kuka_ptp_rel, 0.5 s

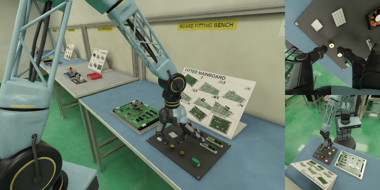R joints 15 21 -26 127 14 32 21, 455 -316 53, 1 -5 -100, 30 -95 5, 29, tips 0 -28 176, 30 122 159, 0 25 178, -30 123 159. Torso joints 447. Base. Camera -105 -378 527, 86 30 -41, 31 -95 -5

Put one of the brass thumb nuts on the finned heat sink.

PTP_REL {A1 0.93, A2 1.43, A3 0.97, A4 0.35, A5 1.23, A6 -1.69, A7 -1.08}
GRIP(29.7)
